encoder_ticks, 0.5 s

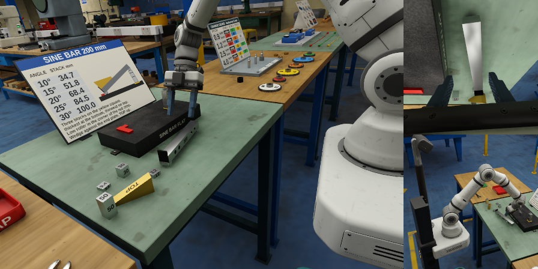R joints 16 35 103 33 56 -131, 569 -43 92, -2 48 -88, -100 -5 0, 60. Torso joints 544. Base. Camera 174 554 389, 43 -77 -47, -89 -44 -10
2232,2448,3222,2422,2689,554,60,544,0,0,2048

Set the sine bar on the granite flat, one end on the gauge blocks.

2220,2467,3254,2455,2661,510,60,544,0,0,2048
